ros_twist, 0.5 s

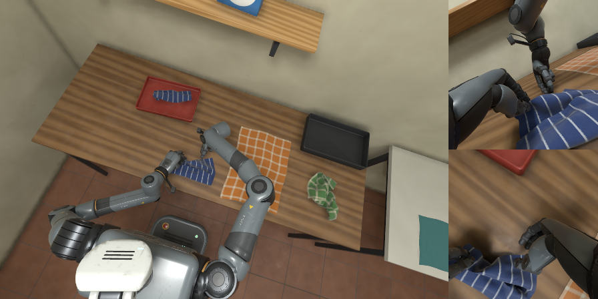R 556 -10 38, -70 14 -70, 72 12 -69, 30, tips 17 23 123, 26 70 124, 6 70 125, -13 40 67. L 487 72 72, 49 -26 -84, -86 2 -51, 0, tips 16 -36 124, 24 -50 125, 6 -48 125, -14 -43 56. Base. Camera 201 -104 1146, 35 0 -94, 30 -95 11

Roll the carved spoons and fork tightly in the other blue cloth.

right_twist: {linear: {x: -0.005, y: 0.003, z: -0.004}, angular: {x: -0.02, y: 0.01, z: 0.04}}
right_gripper: {position: 0.030}
right_thumb: {thumb_x: 0.000, thumb_y: 0.000, thumb_z: 0.000}
right_index: {index_x: 0.000, index_y: 0.000, index_z: 0.000}
right_middle: {middle_x: 0.000, middle_y: 0.000, middle_z: 0.000}
right_ring: {ring_x: 0.000, ring_y: 0.000, ring_z: 0.000}
left_twist: {linear: {x: -0.003, y: 0.001, z: 0.004}, angular: {x: -0.01, y: -0.05, z: 0.00}}
left_gripper: {position: 0.000}
left_thumb: {thumb_x: 0.000, thumb_y: 0.000, thumb_z: 0.000}
left_index: {index_x: 0.000, index_y: 0.000, index_z: 0.000}
left_middle: {middle_x: 0.000, middle_y: 0.000, middle_z: 0.000}
left_ring: {ring_x: 0.000, ring_y: 0.000, ring_z: 0.000}
cmd_vel: {linear: {x: 0.000, y: 0.000}, angular: {z: 0.000}}
